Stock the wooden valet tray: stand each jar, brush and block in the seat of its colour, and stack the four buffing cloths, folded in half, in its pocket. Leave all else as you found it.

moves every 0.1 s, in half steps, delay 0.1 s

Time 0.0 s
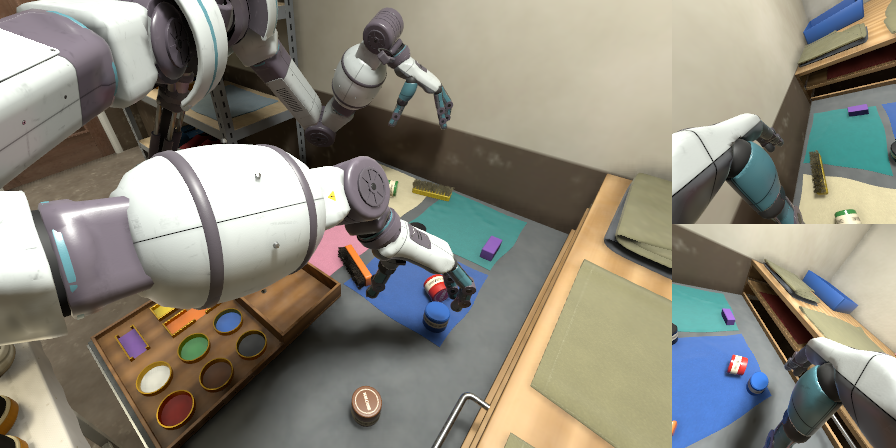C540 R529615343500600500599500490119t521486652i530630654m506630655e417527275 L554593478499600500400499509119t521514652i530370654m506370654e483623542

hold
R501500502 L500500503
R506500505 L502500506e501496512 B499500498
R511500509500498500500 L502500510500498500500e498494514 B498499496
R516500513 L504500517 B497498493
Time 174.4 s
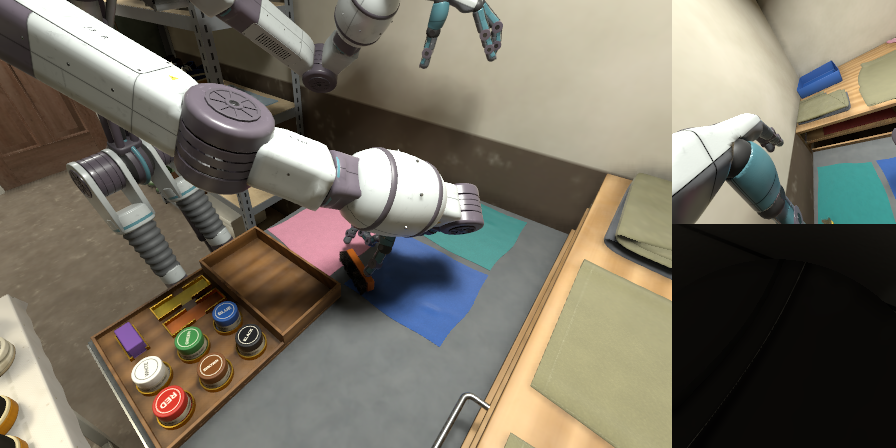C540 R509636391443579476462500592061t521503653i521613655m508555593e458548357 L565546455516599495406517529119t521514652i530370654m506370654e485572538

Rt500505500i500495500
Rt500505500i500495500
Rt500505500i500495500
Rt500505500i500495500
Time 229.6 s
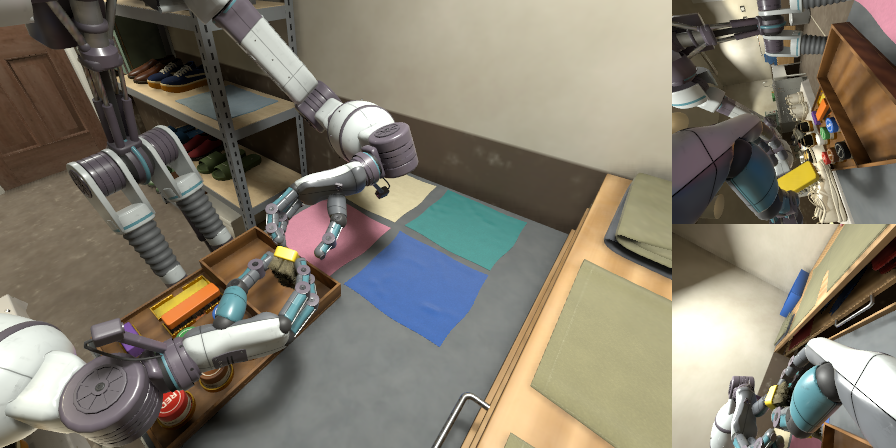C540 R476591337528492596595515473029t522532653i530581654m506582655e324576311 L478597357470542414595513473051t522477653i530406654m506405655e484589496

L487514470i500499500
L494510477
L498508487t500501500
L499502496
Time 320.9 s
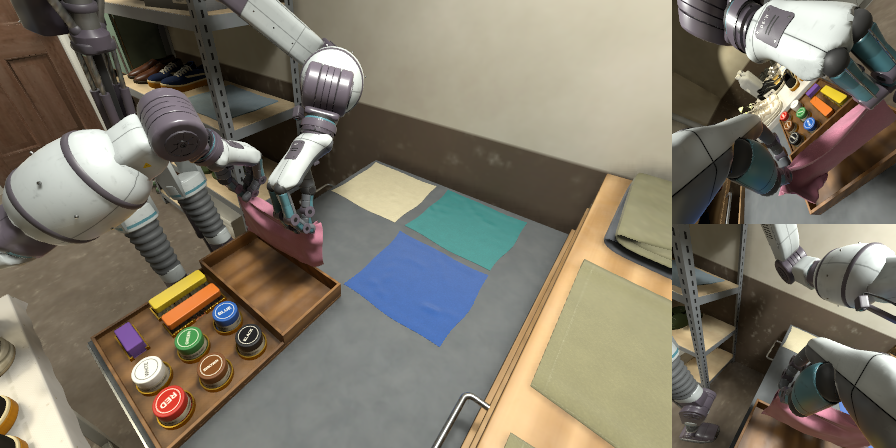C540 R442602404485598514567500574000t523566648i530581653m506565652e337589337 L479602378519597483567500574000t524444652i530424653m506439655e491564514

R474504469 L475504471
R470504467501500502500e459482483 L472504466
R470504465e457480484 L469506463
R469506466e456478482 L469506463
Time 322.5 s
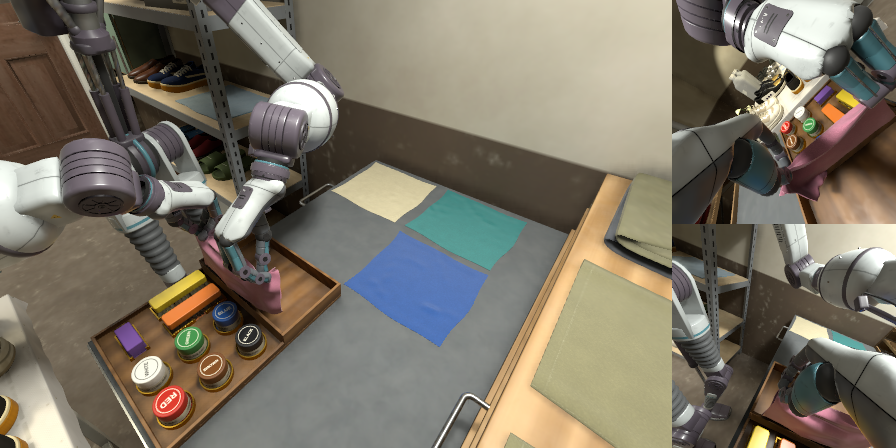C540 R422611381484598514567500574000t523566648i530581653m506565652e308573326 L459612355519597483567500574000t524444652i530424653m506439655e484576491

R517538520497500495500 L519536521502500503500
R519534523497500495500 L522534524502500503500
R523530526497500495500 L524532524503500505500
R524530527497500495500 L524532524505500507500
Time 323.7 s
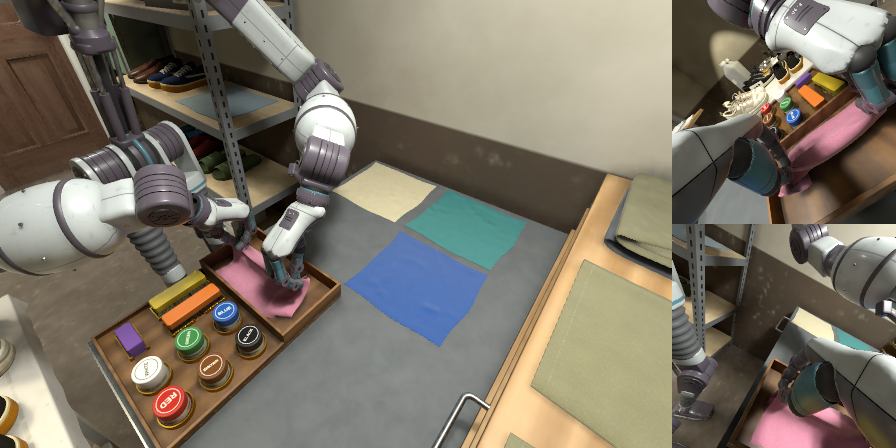C540 R435632395493600506567500574000t523566648i530581653m506565652e315587341 L472632369509599492567500574000t524444652i530424653m506439655e484574502

R514534520493500493500 L519534516510500510500
R511530516494500492500 L515530511507500510500
R507522510495500493500 L511522509505500507500
R503514508497500495500 L506514505505500504500
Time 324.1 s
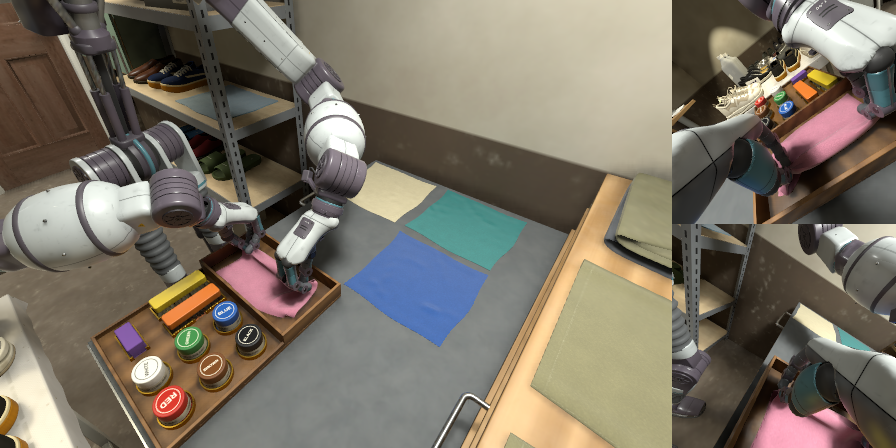C540 R438639399497600502567501574000t523566648i530581653m506565652e316589346 L475639373502600498567500574000t524444652i530424653m506439655e484574501

R502506503 L501506502
hold
hold
hold
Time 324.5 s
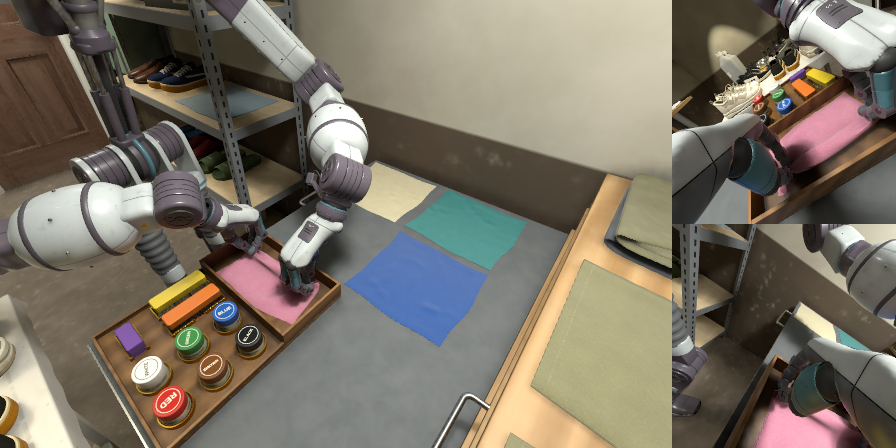C540 R439641400500600500567500574000t523566648i530581653m506565652e316590347 L476641373500600500567500574000t524444652i530424653m506439655e485574500

R499496498 L499494498
R498488497501500502500 L499488498497500500500
R497476495504500502500 L495476496495500496500
R495466493505500504500e505496489 L492466496493500493500
R493456490506500505500e505494487 L490456492491500491500
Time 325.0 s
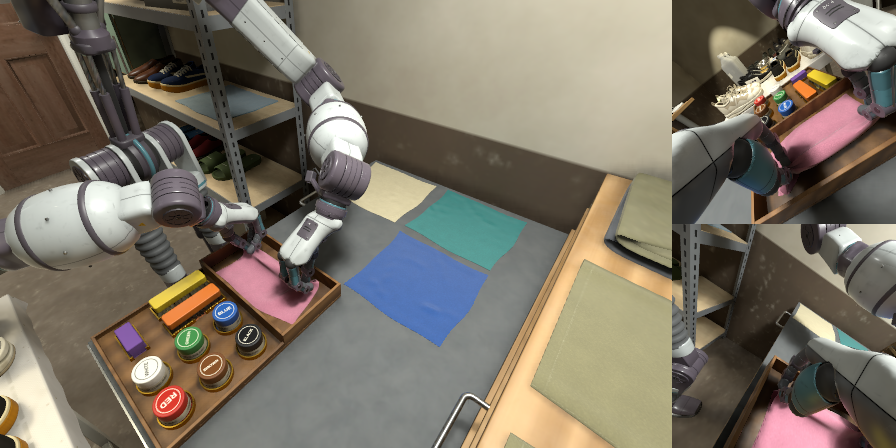C540 R438638400499600501567500574000t523566648i530581653m506565652e316589346 L476639373501600499567500574000t524444652i530424653m506439655e485574501

R491452487506500508500e509492481 L489450491491500491500
R490448482507500510500e510490476 L486448488491500491500
R489450484507500510500 L484450487491500491500
R490450485507500507500 L485452489491500491500
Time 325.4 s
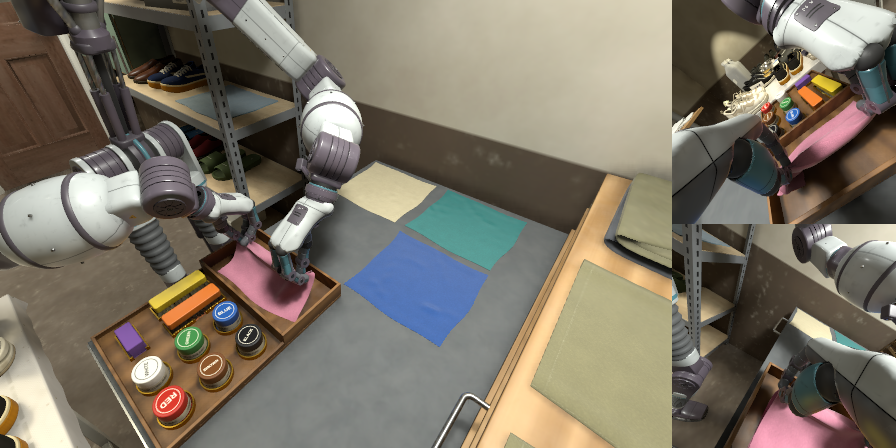C540 R436629397494600505567500574000t523566648i530581653m506565652e317588343 L474629371508599492567500574000t524444652i530424653m506439655e486572503

R491448487507500507500 L488448489493500490500
R493448490506500508500 L490446492494500492500
R495446493505500507500 L492446496494500495500
R499446496505500507500 L496446498494500495500
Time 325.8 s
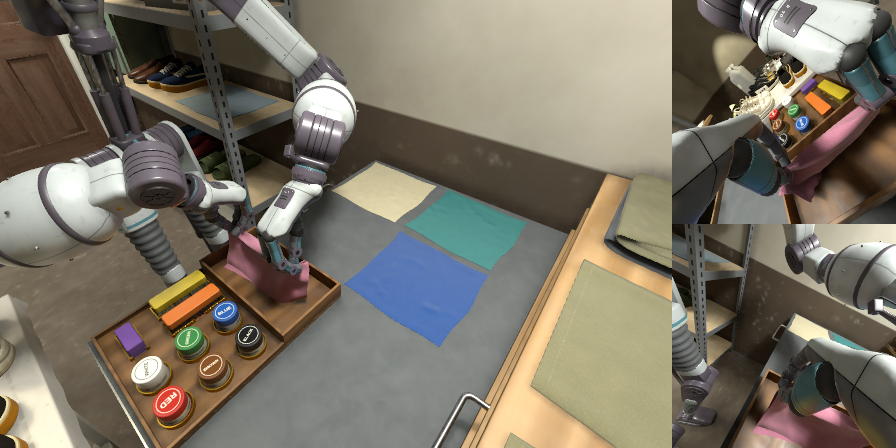C540 R434618395489599510567500574000t523566648i530581653m506565652e318585338 L471619369514598488567500574000t524444652i530424653m506439655e487571503

R499448498505500507500e521500488 L499446498495500496500
R499452496503500505500e520500491 L498450497497500495500
R498460497503500505500 L498458497497500495500
R499470498 L496470498
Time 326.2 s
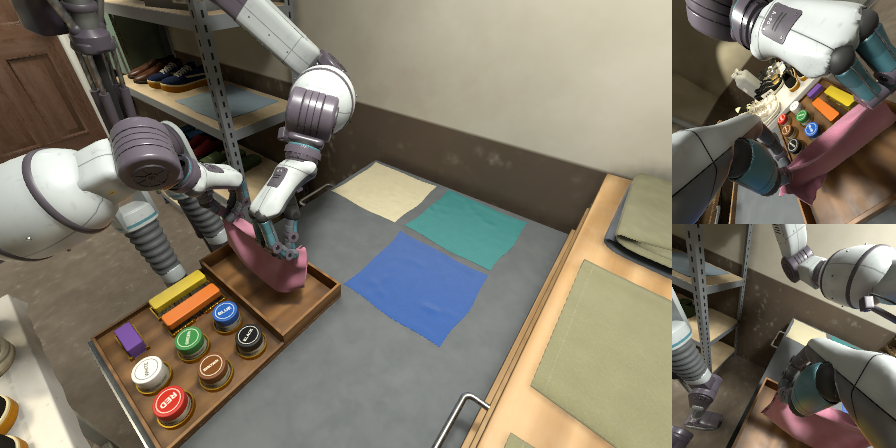C540 R433608394486598513567500574000t523566648i530581653m506565652e322585335 L471608368517597484567500574000t524444652i530424653m506439655e489569504

R500482500 L500482500499500498500
R500492500 L500492500
hold
R500500500
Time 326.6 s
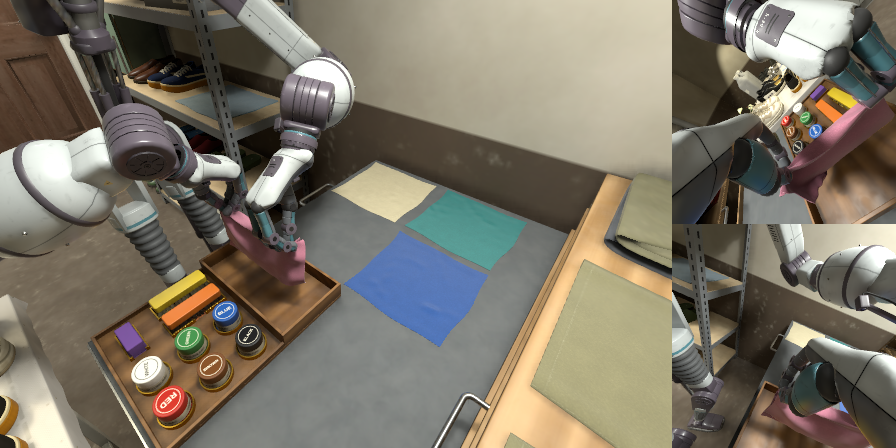C540 R433604394485598513567500574000t523566648i530581653m506565652e324585334 L471604368519597483567500574000t524444652i530424653m506439655e490568504

hold
hold
hold
hold
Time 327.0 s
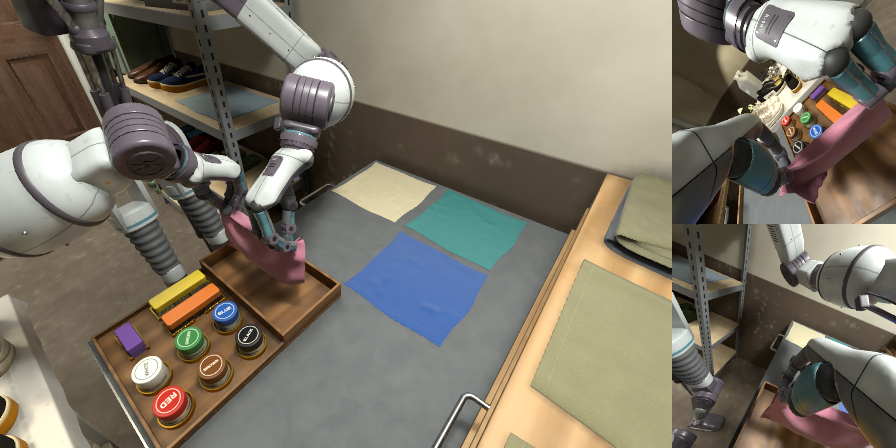C540 R433604394485598513567500574000t523566648i530581653m506565652e324585334 L470604368519597483567500574000t524444652i530424653m506439655e490568504

hold
hold
hold
hold
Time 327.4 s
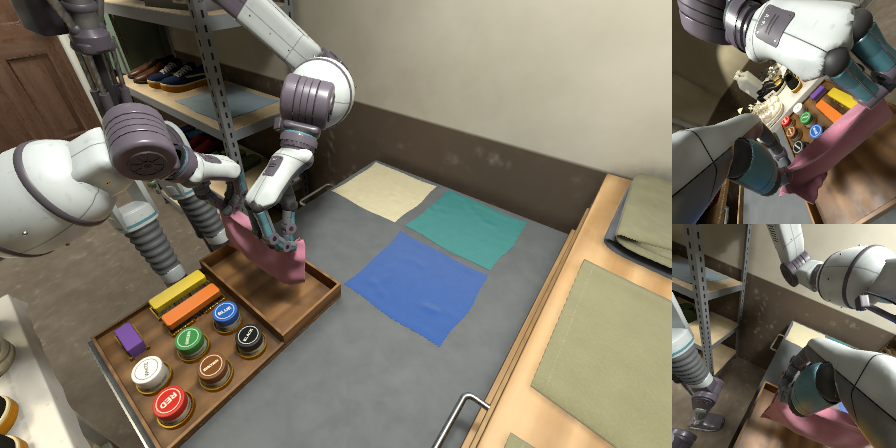C540 R433604394485598513567500574000t523566648i530581653m506565652e324585334 L471604368519597483567500574000t524444652i530424653m506439655e490568504

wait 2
R498500497 L498500497
R493500493 L493500493
R485502486 L485502486
R479504480 L481504479
R473506472503500500500 L473506472
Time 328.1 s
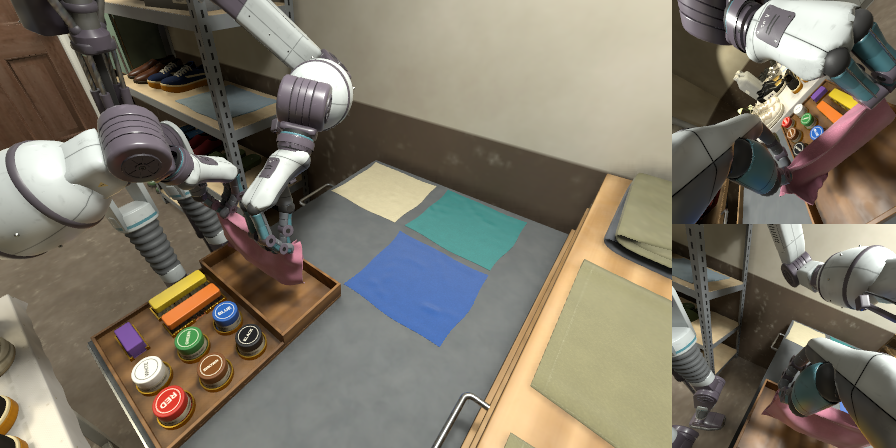C540 R431604392484598513567501574000t523566648i530581653m506565652e322583333 L469604366519597483567500574000t524444652i530424653m506439655e490569502

R471506469 L471504469
R469508466 L467506467
R470508467e458476488 L470508467
R471516472 L471514469
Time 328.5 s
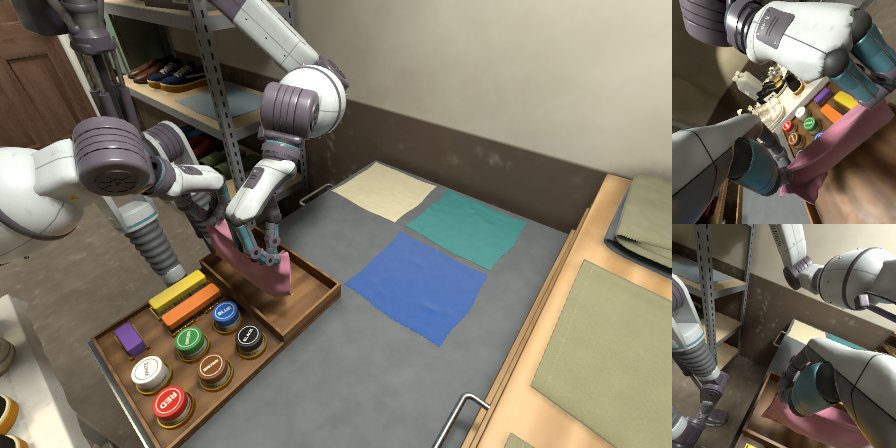C540 R426605386485598515567500574000t523566648i530581653m506565652e314578329 L463605360519597483567500574000t524444652i530424653m506439655e488571496

R477524477 L474518474
R488534486 L483528483
R495542496 L491538491
R505544507497500500500 L502546503
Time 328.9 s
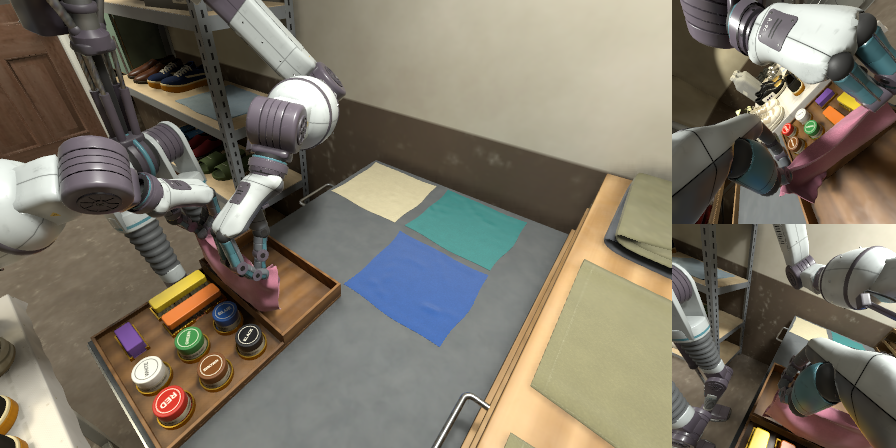C540 R422611382484598515567500574000t523566648i530581653m506565652e307575328 L458610355519597483567500574000t524444652i530424653m506439655e485574490

R512538514496498498500 L509542509
R517534520497500495500 L517540517502500503500
R520532525497500495500 L519534521503500505500
R523530526497500495500 L523532523503500505500
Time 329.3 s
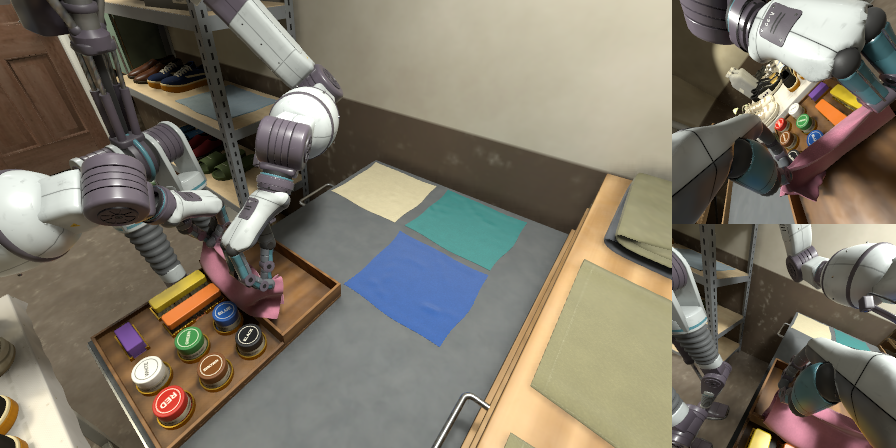C540 R424618385486598513567500574000t523566648i530581653m506565652e308577331 L460618357518597484567500574000t524444652i530424653m506439655e484576493

R523530526495500496500e516526530 L523532523503500505500
R522530524497500495500e513524532 L524532524503500505500
R521528527497500495500 L523530523505500507500
R519528523 L520530522506500505500
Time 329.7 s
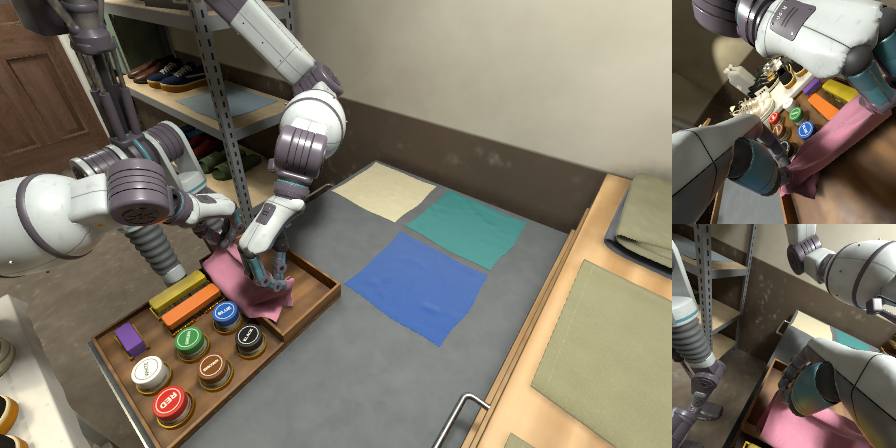C540 R429624390489599510567500574000t523566648i530581653m506565652e311582337 L465624362514598486567501574000t524444652i530424653m506439655e484575497

R517522520498500497500 L517524517
R512516514498500497500 L514516512504500502500
R506510508 L509510509
R502504503
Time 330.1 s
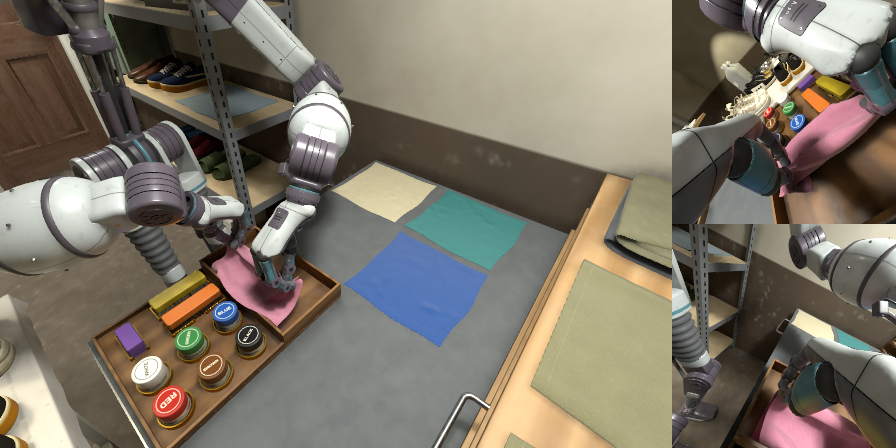C540 R432629393490599509567500574000t523566648i530581653m506565652e313585341 L468629365512599489567500574000t524444652i530424653m506439655e484574500

R501502502
hold
L500502500
hold
hold
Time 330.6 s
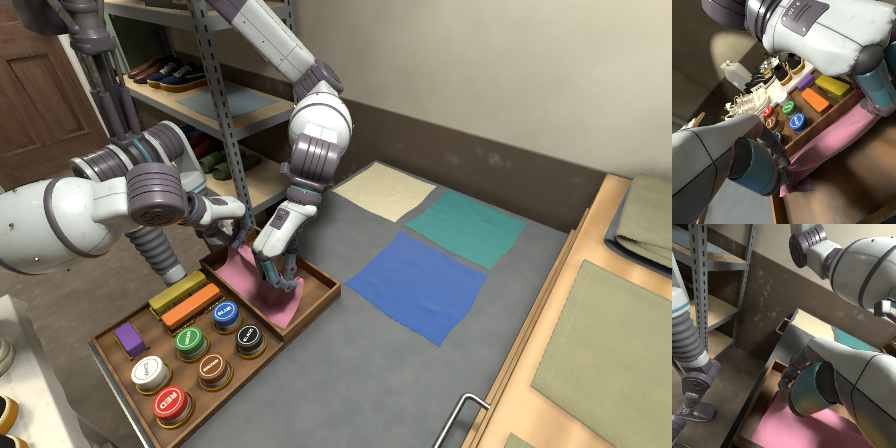C540 R432629394491599509567500574000t523566648i530581653m506565652e314586342 L468629366512599490567500574000t524444652i530424653m506439655e484574500

hold
R500494500 L500496500
R500490500 L500490500497500500500
R500478500501500502500 L501480502
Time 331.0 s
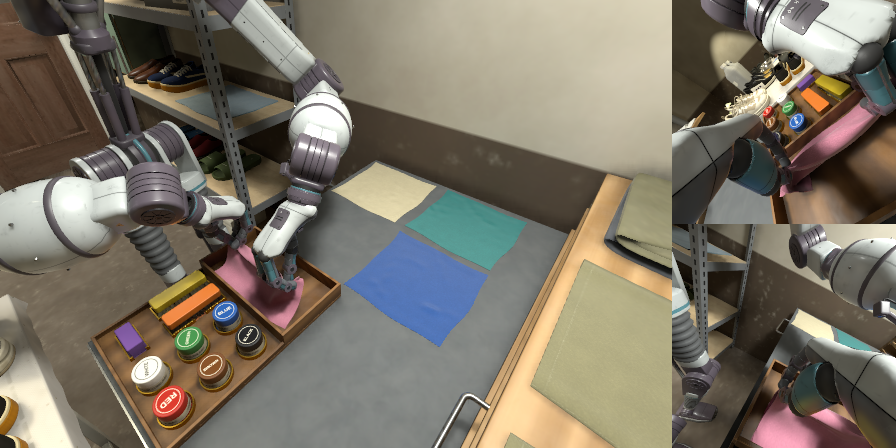C540 R432628394491599509567500574000t523566648i530581653m506565652e314586341 L468629366512599490567500574000t524444652i530424653m506439655e484574500

R501470502 L500472503498500497500
R504460502502500503500 L501462504497500495500
R502458503503500505500 L501458504497500495500
R503454505 L503456508497500495500
